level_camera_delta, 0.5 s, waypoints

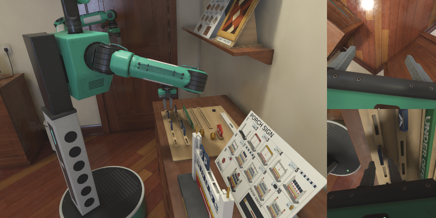R -2 606 1256, 0 100 -1, 99 0 11, 28. L -378 272 1686, 0 100 0, -67 0 74, 110. Base. Camera 705, -2 44 90, 100 5 0

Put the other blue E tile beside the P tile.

R500542500 L500500500500500500500 B500500500
